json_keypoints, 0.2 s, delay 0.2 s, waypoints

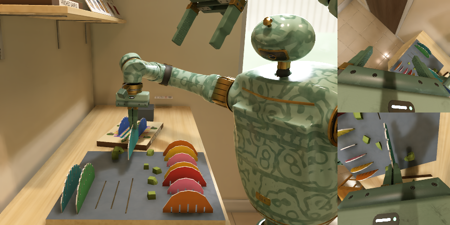R 428 -378 158, -1 -1 -100, 82 -57 0, 2. L 522 107 473, 53 0 -85, 0 -100 0, 110. Base. Camera 876 589 490, -51 -82 -26, -85 52 2
{"right": {"points": [428.2, -377.2, 278.1, 418.4, -371.5, 158.1, 436.6, -384.2, 158.1]}, "left": {"points": [458.2, 106.2, 575.0, 521.8, 41.6, 473.0, 521.6, 171.6, 473.4]}, "base": [0.0, 0.0, 0.000]}

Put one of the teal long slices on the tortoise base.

{"right": {"points": [364.8, -501.4, 298.1, 355.0, -496.6, 178.1, 371.3, -508.5, 178.0]}, "left": {"points": [458.9, 106.0, 575.3, 521.4, 40.9, 473.0, 521.6, 170.9, 472.9]}, "base": [0.0, 0.1, 0.000]}
